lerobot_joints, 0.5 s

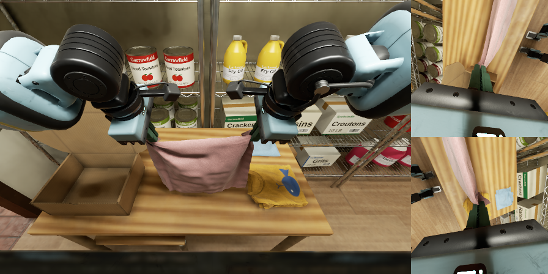R joints 122 40 -92 126 -89 84 -4, 390 -122 1170, 34 8 -94, 94 0 34, 2. L joints 100 39 -69 127 83 -102 -7, 390 132 1167, 34 -7 -94, -94 1 -35, 2. Torso joints 510. Base. Head 0 44. Camera 105 0 1439, 72 0 -69, 0 -100 0
{"right_j1.pos": 121.6, "right_j2.pos": 40.0, "right_j3.pos": -92.2, "right_j4.pos": 125.6, "right_j5.pos": -88.7, "right_j6.pos": 83.7, "right_j7.pos": -4.2, "right_grip.pos": 2, "left_j1.pos": 100.1, "left_j2.pos": 38.9, "left_j3.pos": -68.8, "left_j4.pos": 126.5, "left_j5.pos": 83.1, "left_j6.pos": -101.6, "left_j7.pos": -6.7, "left_grip.pos": 2, "t1.pos": 509.7, "forward.pos": 0.0, "left.pos": 0.0, "turn_left.pos": 0.0, "pan.pos": 0.1, "tilt.pos": 44.0}

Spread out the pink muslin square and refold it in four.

{"right_j1.pos": 121.3, "right_j2.pos": 39.8, "right_j3.pos": -92.3, "right_j4.pos": 124.6, "right_j5.pos": -88.9, "right_j6.pos": 83.7, "right_j7.pos": -5.0, "right_grip.pos": 5, "left_j1.pos": 99.8, "left_j2.pos": 38.7, "left_j3.pos": -68.7, "left_j4.pos": 125.4, "left_j5.pos": 82.8, "left_j6.pos": -101.6, "left_j7.pos": -3.4, "left_grip.pos": 5, "t1.pos": 509.7, "forward.pos": -0.1, "left.pos": 0.0, "turn_left.pos": 0.0, "pan.pos": 0.1, "tilt.pos": 43.9}
